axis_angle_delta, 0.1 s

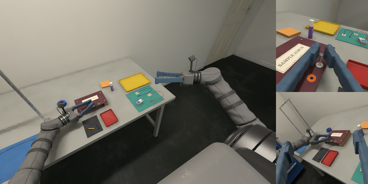R 483 -374 301, 63 77 -10, 70 -61 -37, 124. L 699 -21 75, 39 -92 -8, -92 -39 -1, 9. Camera 92 -40 671, 63 -35 -69, -48 -88 0

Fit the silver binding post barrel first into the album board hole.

left position: 0.0 0.0 -0.5; gripper: 0.8
